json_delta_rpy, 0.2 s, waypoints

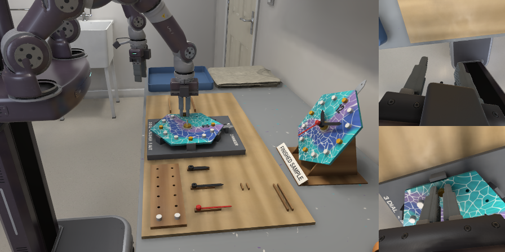R 473 9 69, 0 1 -100, 100 -9 0, 12. L 313 252 130, 0 0 -100, -29 -96 0, 51. Base. Camera 379 -992 530, 10 88 -46, 99 -11 0

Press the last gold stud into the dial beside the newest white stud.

{"right": {"position": {"x": -0.7, "y": -0.3, "z": -10.7}, "rotation": {"roll": 0.0, "pitch": 0.2, "yaw": 0.0}, "grip": 0.00}, "left": {"position": {"x": 0.6, "y": 0.0, "z": 0.0}, "rotation": {"roll": 0.0, "pitch": 0.1, "yaw": 0.0}}, "base": {"forward": 0.2, "left": -0.1, "turn_left": 0.0}}
